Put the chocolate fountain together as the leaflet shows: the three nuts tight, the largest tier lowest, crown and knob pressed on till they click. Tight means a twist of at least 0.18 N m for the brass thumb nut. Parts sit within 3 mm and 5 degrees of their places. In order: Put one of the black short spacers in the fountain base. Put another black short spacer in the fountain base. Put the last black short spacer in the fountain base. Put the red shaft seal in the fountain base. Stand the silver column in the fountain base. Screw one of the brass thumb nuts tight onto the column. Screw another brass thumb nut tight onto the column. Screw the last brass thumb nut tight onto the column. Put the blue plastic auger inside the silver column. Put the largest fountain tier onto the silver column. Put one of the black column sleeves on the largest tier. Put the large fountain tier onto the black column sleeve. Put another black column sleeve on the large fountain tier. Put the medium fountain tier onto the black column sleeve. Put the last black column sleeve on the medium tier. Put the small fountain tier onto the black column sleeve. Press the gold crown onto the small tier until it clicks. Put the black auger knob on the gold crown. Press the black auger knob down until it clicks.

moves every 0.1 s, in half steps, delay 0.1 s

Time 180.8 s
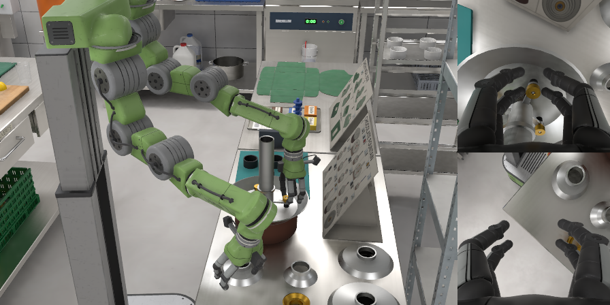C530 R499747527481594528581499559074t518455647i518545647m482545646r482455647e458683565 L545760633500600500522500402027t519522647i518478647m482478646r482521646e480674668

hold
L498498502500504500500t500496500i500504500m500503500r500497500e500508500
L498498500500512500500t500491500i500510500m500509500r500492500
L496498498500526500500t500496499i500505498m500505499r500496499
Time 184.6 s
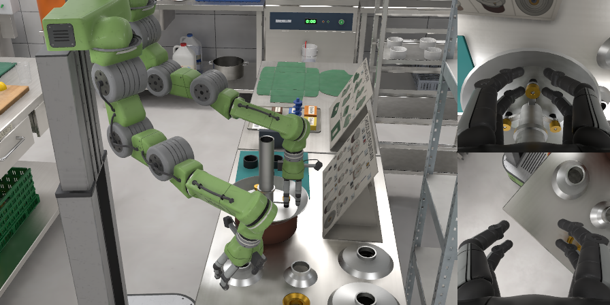C530 R500747527481594528581499559074t518455647i518545647m482545646r482455647e458683565 L545760632500600500501500400028t519522646i518478647m482478647r482522647e479677668

L497498508500460500500
L497500506500476500500
L498498504
L496498504500498500500
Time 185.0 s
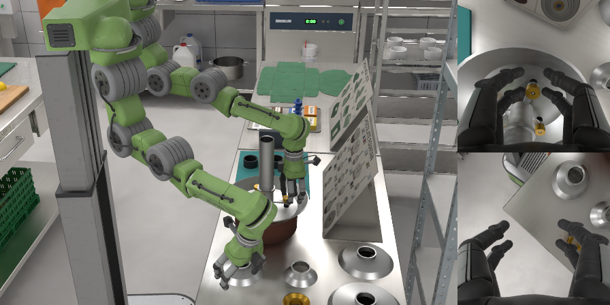C530 R500747527481594528581499559074t518455647i518545647m482545646r482455647e458683565 L545760633500600500522500402028t519522646i518478647m482478647r482522647e480676668

L496498502
hold
L498498502500502498500t500496500i500505500m500505500r500496500
L498498502500506498500t500491500i500506500m500506500r500490500e500508500
L496498500500516500500t500491500i500506500r500495500
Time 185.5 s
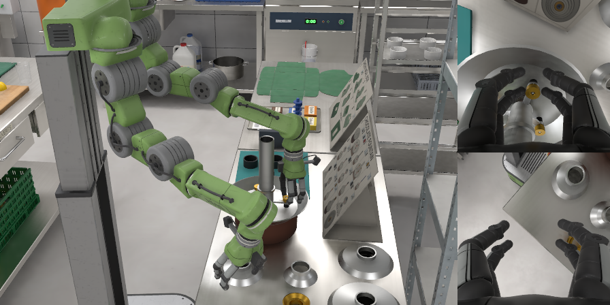C530 R500747527481594528581499559074t518455647i518545647m482545646r482455647e458684565 L545760633500600500520500402020t519518646i518481647m482480647r482519647e479676668

L496498498500530500500t500496501i500506500m500500499
L496500496500542500500t500499500i500503499m500505499r500496499
L497500494500550500500t500492496i500514494m500518493r500482493
L497498494500556500500t500482491i500525486m500531486r500470485
